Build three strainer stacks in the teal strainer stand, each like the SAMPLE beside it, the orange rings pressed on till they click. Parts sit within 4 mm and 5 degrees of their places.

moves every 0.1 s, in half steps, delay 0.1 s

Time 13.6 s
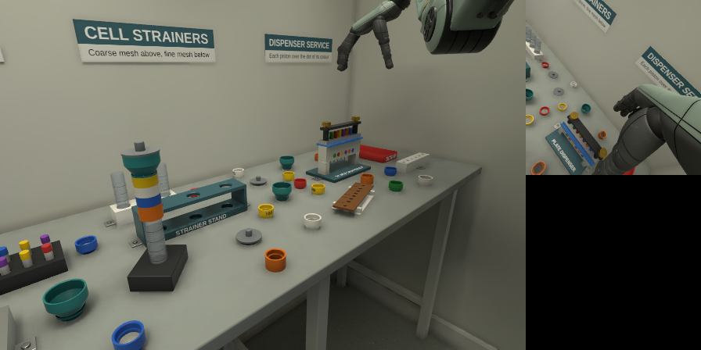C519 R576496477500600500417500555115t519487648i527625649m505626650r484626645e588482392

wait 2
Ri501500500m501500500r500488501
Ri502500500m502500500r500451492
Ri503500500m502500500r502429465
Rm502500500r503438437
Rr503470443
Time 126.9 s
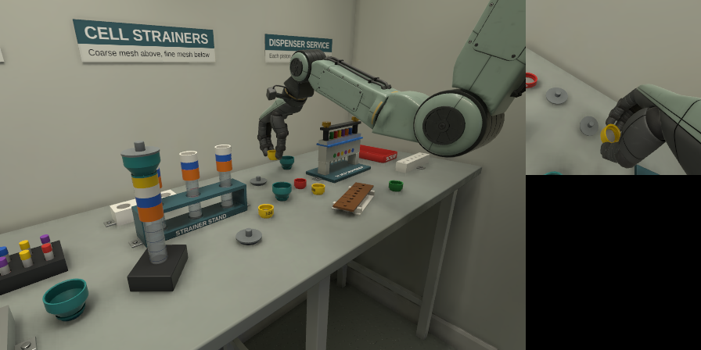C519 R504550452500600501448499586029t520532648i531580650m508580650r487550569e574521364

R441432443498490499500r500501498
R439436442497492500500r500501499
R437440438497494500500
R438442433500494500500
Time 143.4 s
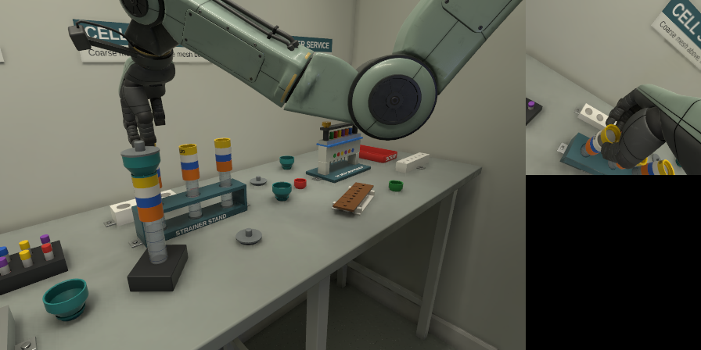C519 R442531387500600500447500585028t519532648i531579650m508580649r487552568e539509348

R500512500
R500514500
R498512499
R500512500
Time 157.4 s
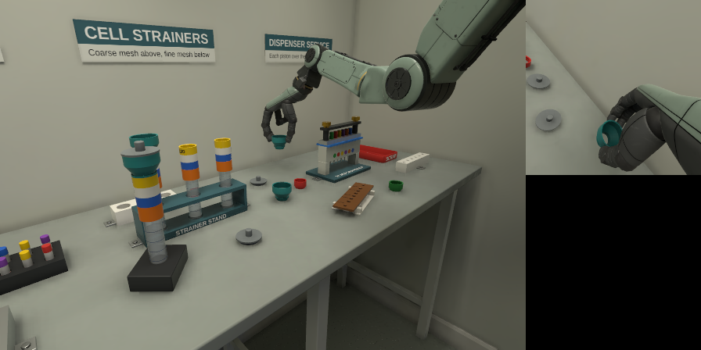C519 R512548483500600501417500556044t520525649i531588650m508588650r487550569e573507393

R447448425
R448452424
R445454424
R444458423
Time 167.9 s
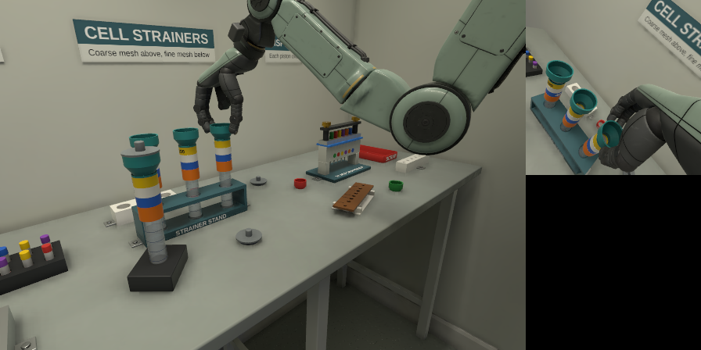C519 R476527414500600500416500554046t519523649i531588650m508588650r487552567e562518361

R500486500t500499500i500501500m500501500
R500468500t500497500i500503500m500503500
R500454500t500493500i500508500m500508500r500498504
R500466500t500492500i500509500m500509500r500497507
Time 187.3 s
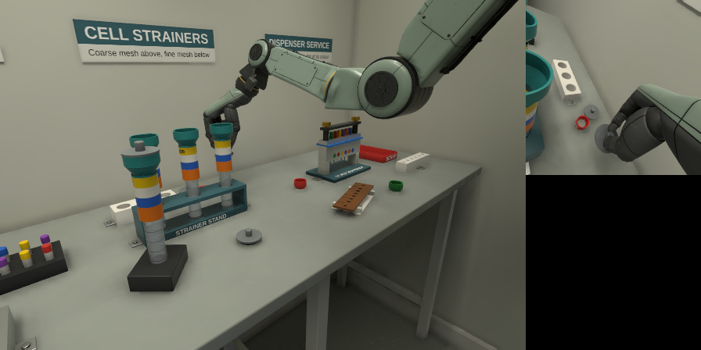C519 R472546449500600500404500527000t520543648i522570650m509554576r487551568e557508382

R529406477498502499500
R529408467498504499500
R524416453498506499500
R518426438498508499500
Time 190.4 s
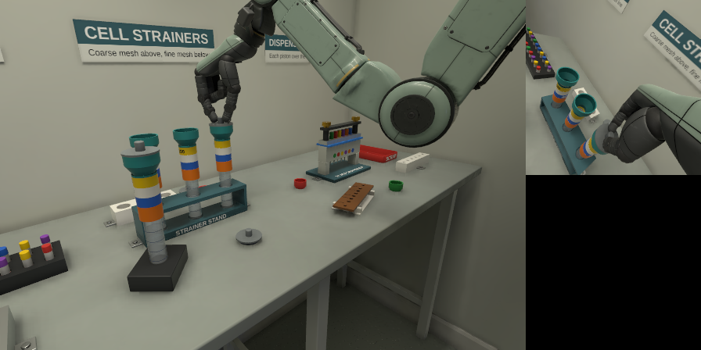C519 R476521414500600500409500541003t519540648i522572650m509554576r487551568e560516365

R500476500i499507500m500500506r500497507
R501470506m499499509r500498508
R505478532500492500500t500498501i500502500m499499506r500500506
R507494559500484500500m499501504
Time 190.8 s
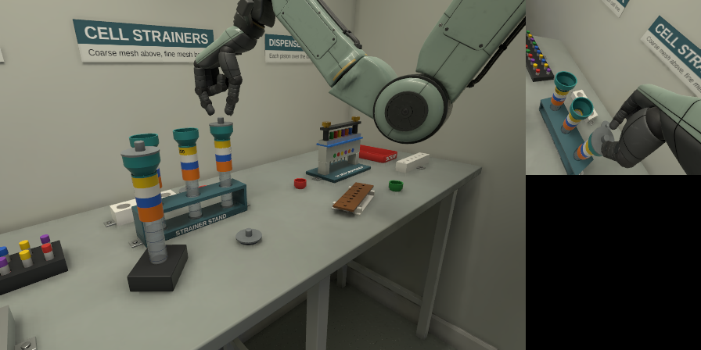C519 R476517414500600500409500541014t519533648i521580650m508554582r487548575e558515366

R497522574500480500500m500500503r500500503
R483548576500478500500m500500503
R469564565500480500500
R459570555502484501500m500500502
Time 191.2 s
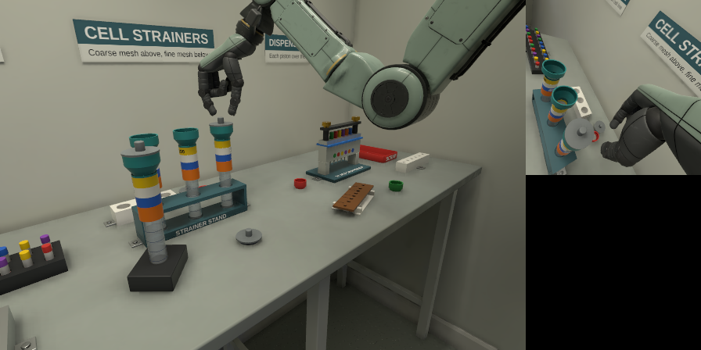C519 R475521429501600500404501527016t519532649i521581650m508553587r487548579e556511375

R453574547502494501500
R448574540502504501500m500499502
R441574533502514501500
R438574527502524501500
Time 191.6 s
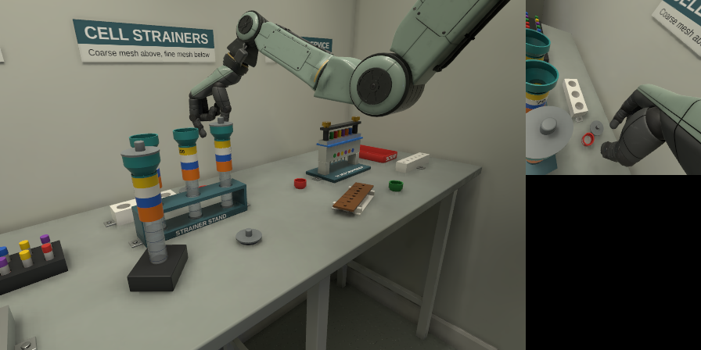C519 R463539441501600499403501523015t519532649i521581650m508552589r487548580e551505381

R437568522503530502500
R436566516503532502500
R443566511503534502500
R453564508503532502500
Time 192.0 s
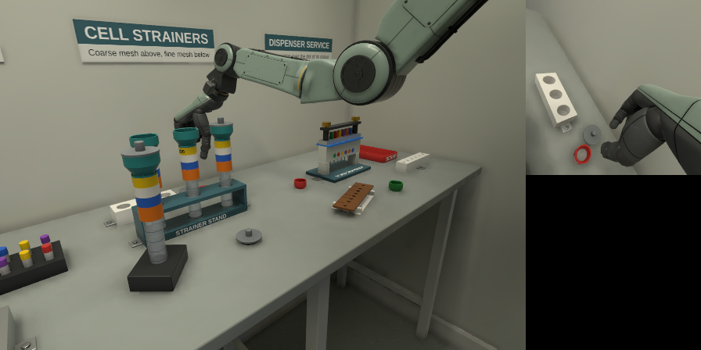C519 R449555446501600499410502544015t519532649i521581650m508552590r487548580e542500382

R470554502503524502500
R486542499503516502500
R495522496
hold
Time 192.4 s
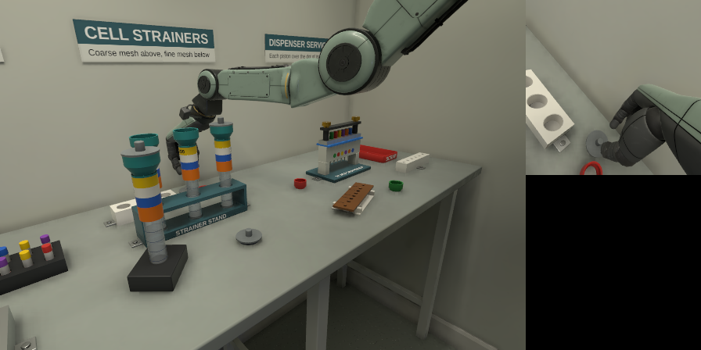C519 R444565447500600499418501558015t519532649i521581650m508552590r487548580e539497381

R500500500
hold
R500504500t500503500i500499500
R500518500500502500500t500506500i500496500
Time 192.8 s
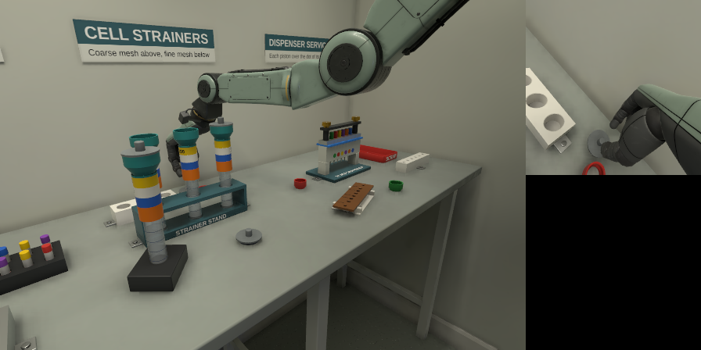C519 R444566447500600500419500558015t519532649i521581650m508552590r487548580e539498381

R500532500
R499536502t500506500i500495500
R500532500t500505500i500495500
R503518500t500505500i500495500
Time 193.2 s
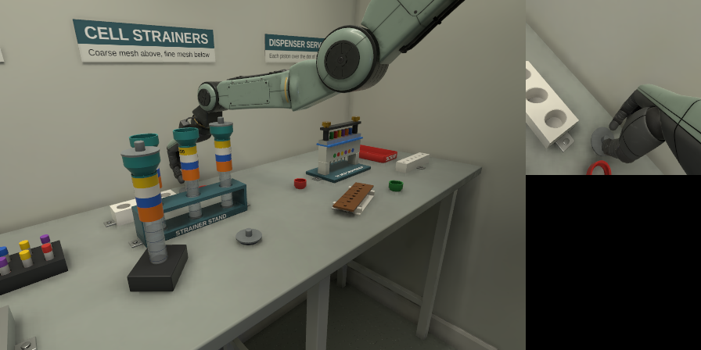C519 R444572447500600500419500559006t519539649i521576650m508552590r487548580e537496382

Rt500505500i501495500
R500502500t500505500i501495500
R500502500t500501500i500499500
Rt501505498i501495498m500500499r500500499
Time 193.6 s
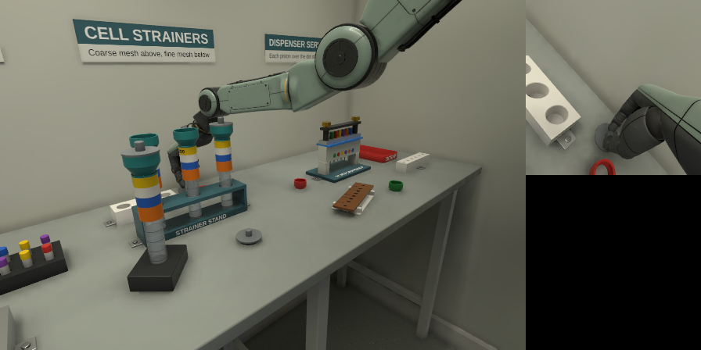C519 R444574447500600500419500559001t519543649i521572651m508552590r487548580e537496382

Rt501510496i501491496m500500496r500500497
Rt501514495i502487496r500500496
Rt501513496m500500496
R500496500m500500496r500500496
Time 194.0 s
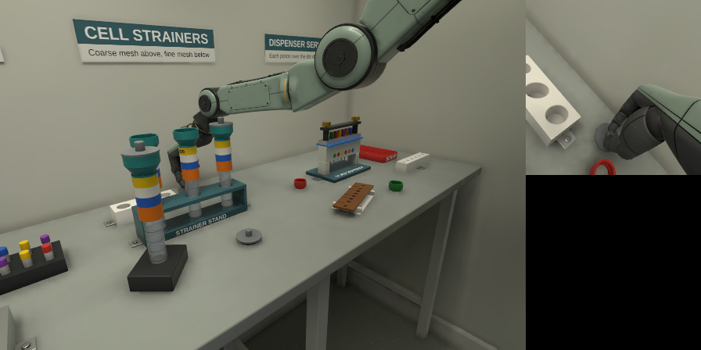C519 R444574447500600500419500559000t519544648i521571650m508552586r487548576e537496382

R501478498m500500496
R501454496500502500500i502489496m500500496r500500497
R503432490500504500500m500500496r500501497
R505418484500504500500
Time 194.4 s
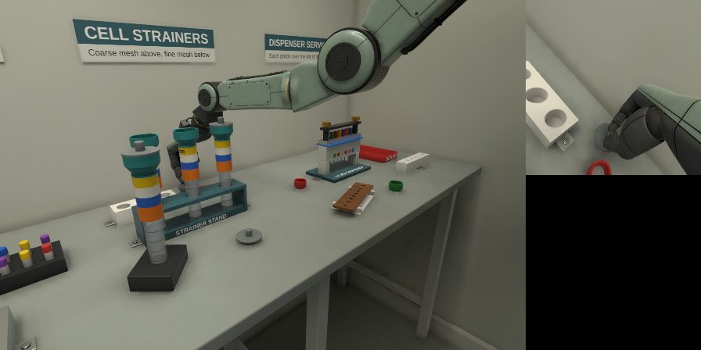C519 R444567446500600500420500560000t519544649i522571650m508552582r487548573e540499380

R507410475500504500500m500500496r500501497
R509404466500506497500
R509404459t502512496m500501497r500501497
R512404453498502499500
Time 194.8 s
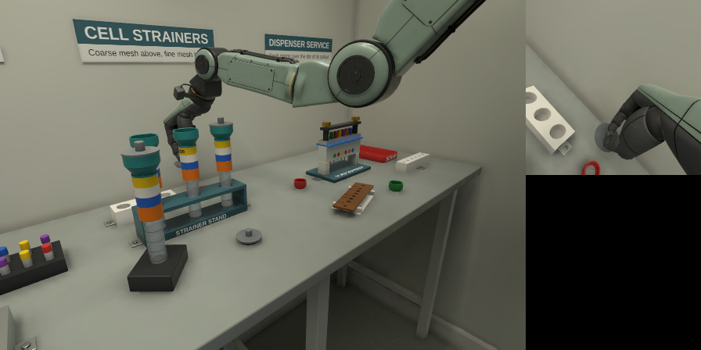C519 R446549441500600501422499562000t519544649i522571650m508553578r487549570e542503376

R514410447
R513412442m500501499r500502499
R515414436498496499500
R518420432498494499500
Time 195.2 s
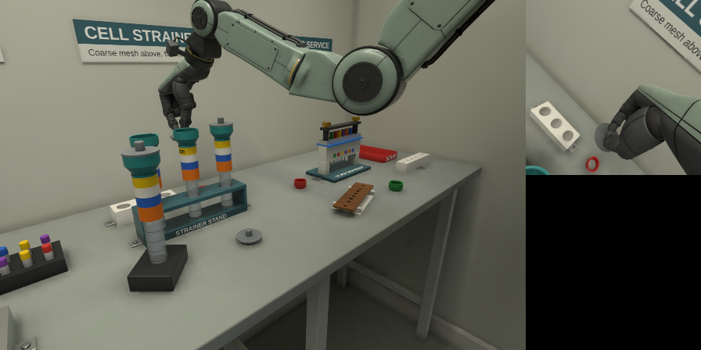C519 R449526428499600501422499563000t520544648i522571650m508554576r487551567e542505370

R521428425498492499500
R523436419500492497500
R529464418498490496500
R535498420497490498500
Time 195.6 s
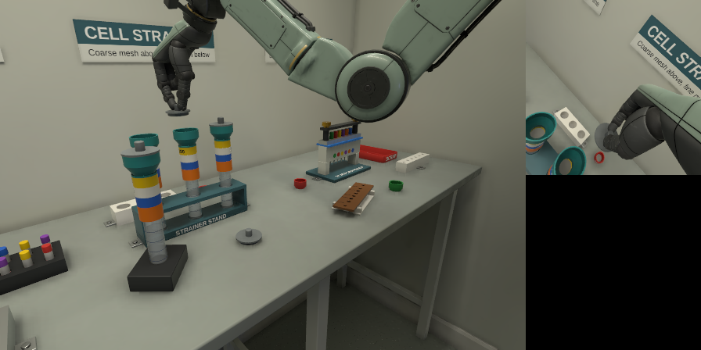C519 R453512413499600501420499559000t520544648i522571650m508554576r487552567e542507366

R527524443498492499500
R514538473
R505532494498498499500
R500514500498498499500
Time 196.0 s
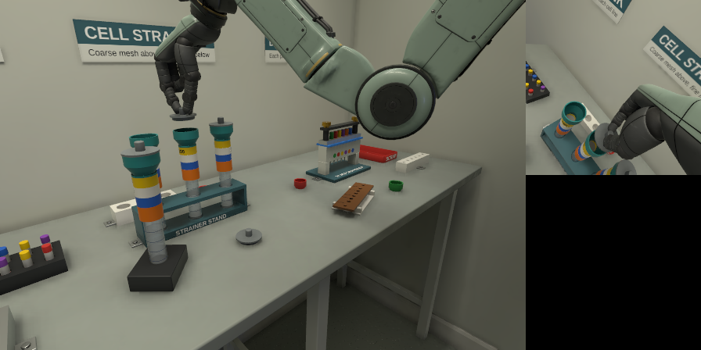C519 R459517401500600501416500555000t520544648i522571650m508554576r487552567e549513359

R499502502
hold
hold
R500504500
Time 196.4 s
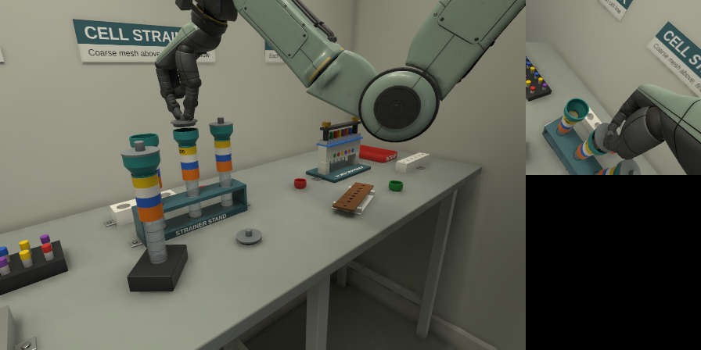C519 R459518401500600500416500554000t520544648i522571650m508554576r487552567e549513359

R499512502
R499516502
R500514500
R501512498
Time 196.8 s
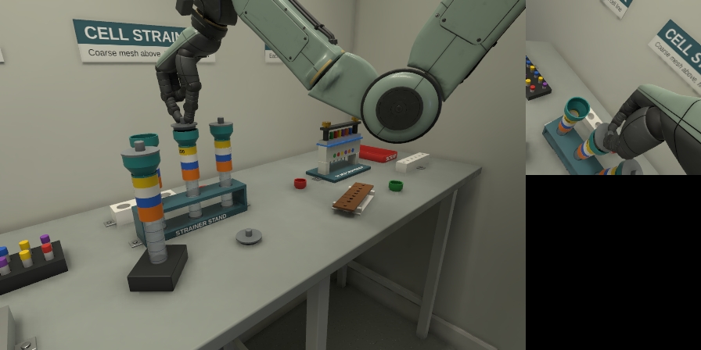C519 R459520401500600500416500554000t520544648i522571650m508554576r487552567e550513359

R501512498
R500508500
hold
hold
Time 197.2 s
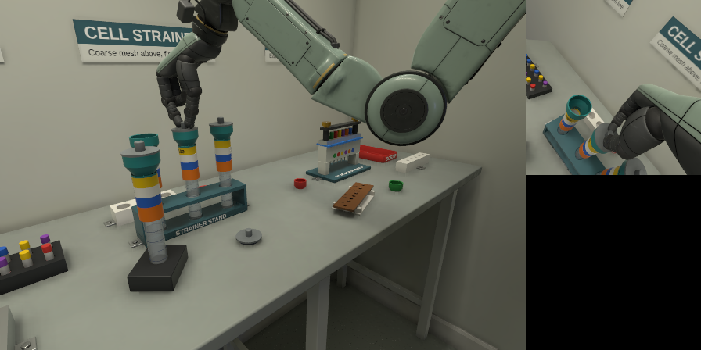C519 R459522401500600500416500554000t520544648i522571650m508554576r487552567e551514358

Rt501508498i501493498
R502502501t500502500i500498500
Rt500499500i500501500
R500500500
Rt500499500i500501500
R500498500t500499500i500501500
R500494500t500496500i499504500
R500488500t500490500i499508500m500498504r500498504
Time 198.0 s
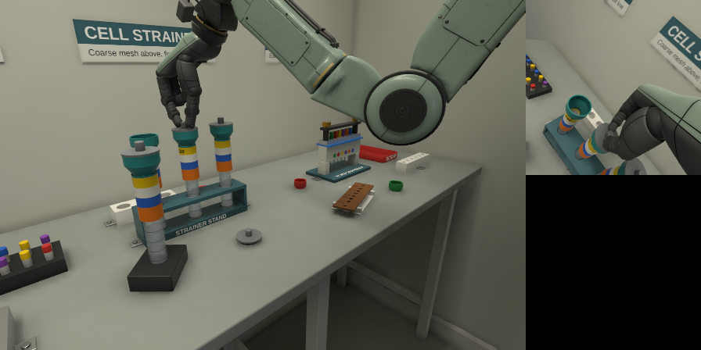C519 R459521401500600500416500554002t519542649i522573650m508554576r487552567e550514359

R500478500t500488500i498511500m500499504r500497507
R501468496t500487500i498512500m500499509r500497509
R503462474500498500500t500492500i499507500m500500505r500498508
R504464450500494500500i500502500
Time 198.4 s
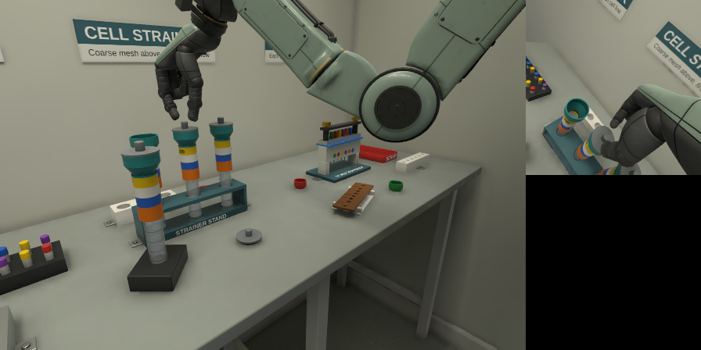C519 R459517401500600500416500554019t519530649i520584650m508553580r487549574e548513359

R514490427500490500500m500500503r500500503
R530520417498490499500i500499500
R545544426498490499500
R556560445500490500500m500500503r500500501
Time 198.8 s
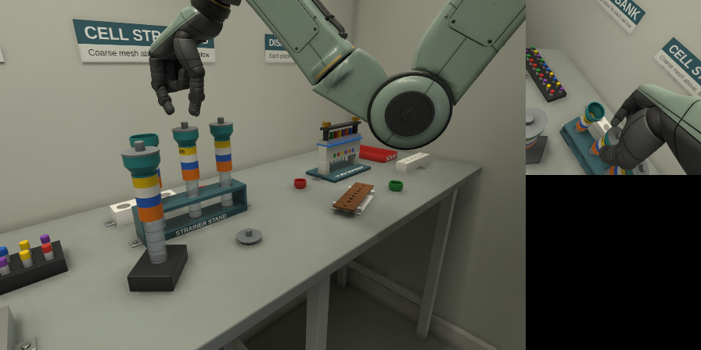C519 R464516384500600500412500548024t519526649i520586650m508552586r487548579e555517351

R563570466498490499500
R563576481498490499500m500500503
R559580496500492500500
R556584503500494500500
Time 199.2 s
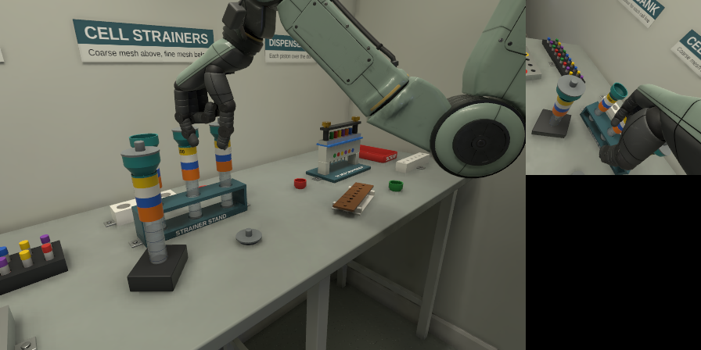C519 R478532377500600501409500542024t519526649i520587650m508552589r487548580e576524345

R549588508498494499500
R540592511
R530594514500498500500
R520588510
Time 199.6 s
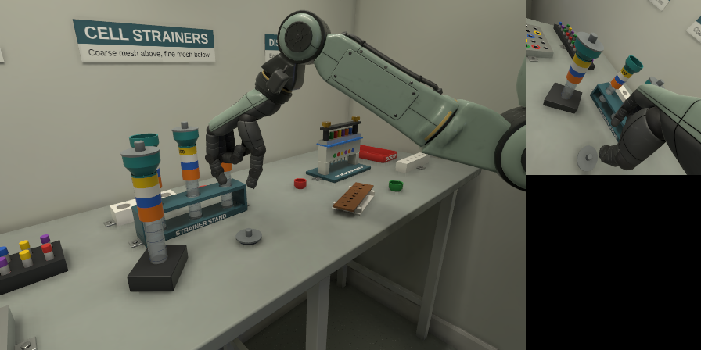C519 R488552379501600500408501538024t519526649i520587650m508552589r487548580e591526339

R511568506
R506548502
R502524501
hold
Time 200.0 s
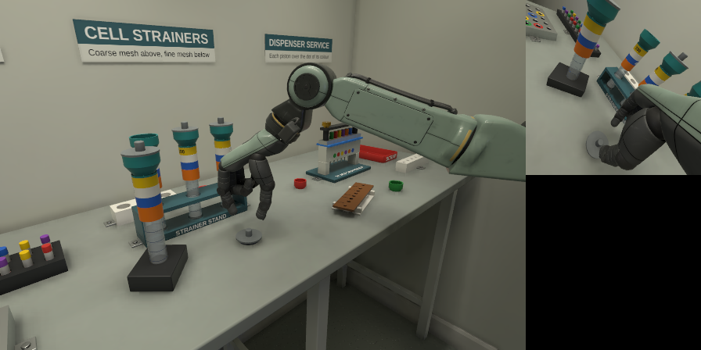C519 R490565380500600500407500538024t519526649i520587650m508552589r487548580e595526338

hold
R500508500t500502500i500498500
R500518500t500506500i500495500
R500520500i500494500
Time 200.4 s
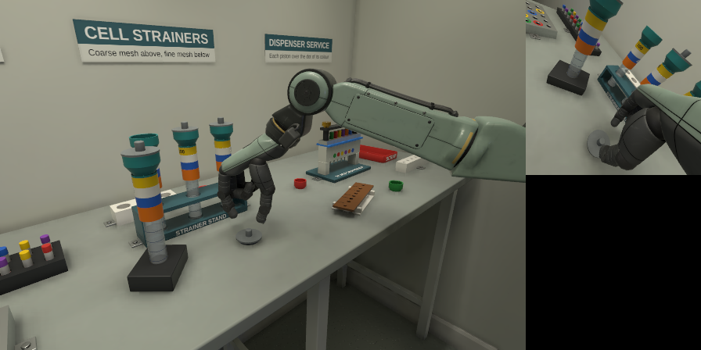C519 R490566381500600500408500538024t519526649i520586650m508552589r487548580e596526337

R499518502t500505500i500494500
R500518500t500505500i501494500
R500518500t500504500i501494500
R500516500t500504500i501494500
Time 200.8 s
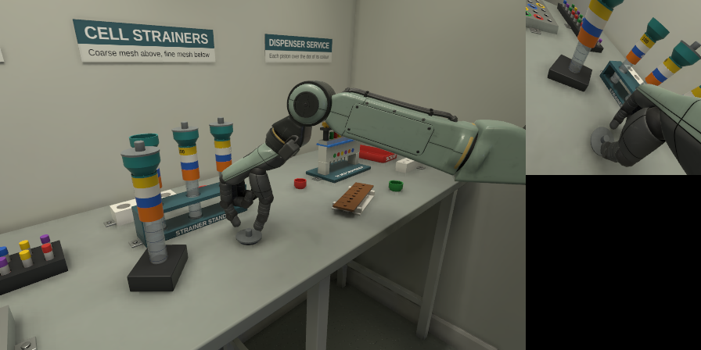C519 R490571381500600500408500538012t520534649i521578650m508552589r487548580e596526337

R500514500t500504500i501494500
R500508500t500505500i501494500
Rt500505500i501494500
Rt500500499i500494500
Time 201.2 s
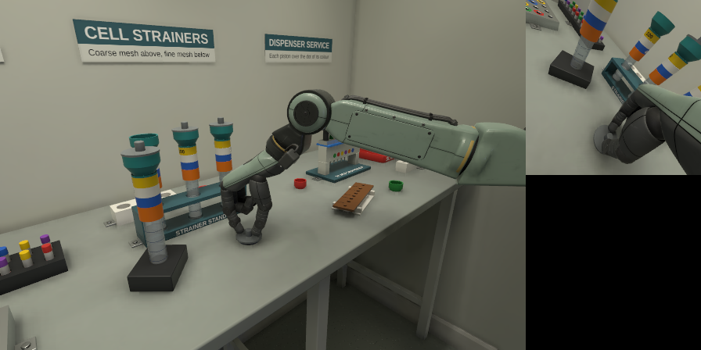C519 R490574381500600500408500538006t520537649i522572650m508552590r487548580e597526337

Rt500499500i500494500
Rt500504499i500497499
Rt501511498i501495498m500500498r500500498
Rt501516496i501491496m500499496r500500496
